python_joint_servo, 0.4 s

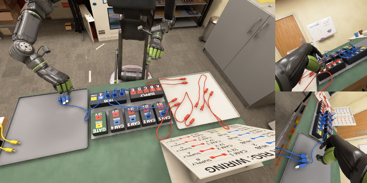R joints 66 43 -73 56 114 -58 -96, 608 -277 94, 33 0 -94, 5 100 2, 13, tips 15 27 124, 15 67 126, 6 43 74, -10 41 66, -21 39 59. L joints -20 10 -18 132 -26 -32 40, 423 116 152, 69 -22 -69, -72 -10 -69, 12, tips 15 -27 124, 15 -66 125, 6 -43 74, -10 -41 66, -21 -39 59. Torso joints 432. Base. Camera 937 68 625, -57 1 -82, -6 100 5
right.servo_j([1.153, 0.750, -1.277, 0.979, 1.991, -1.017, -1.676])
right.gripper.move(0.013)
right.move_thumb(0.015, 0.027, 0.124)
right.move_index(0.015, 0.067, 0.126)
right.move_middle(0.006, 0.043, 0.074)
right.move_ring(-0.010, 0.041, 0.066)
right.move_little(-0.021, 0.039, 0.059)
left.servo_j([-0.344, 0.174, -0.320, 2.308, -0.449, -0.555, 0.703])
left.gripper.move(0.012)
left.move_thumb(0.015, -0.027, 0.124)
left.move_index(0.015, -0.066, 0.125)
left.move_middle(0.006, -0.043, 0.074)
left.move_ring(-0.010, -0.041, 0.066)
left.move_little(-0.021, -0.039, 0.059)
torso.move(0.432)
base.move(0.000, 0.000, 0.000)

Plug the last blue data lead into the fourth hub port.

right.servo_j([1.103, 0.784, -1.201, 0.921, 2.054, -1.176, -2.042])
right.gripper.move(0.012)
left.gripper.move(0.013)
left.move_middle(0.006, -0.043, 0.075)
left.move_ring(-0.010, -0.041, 0.065)
left.move_little(-0.021, -0.039, 0.058)
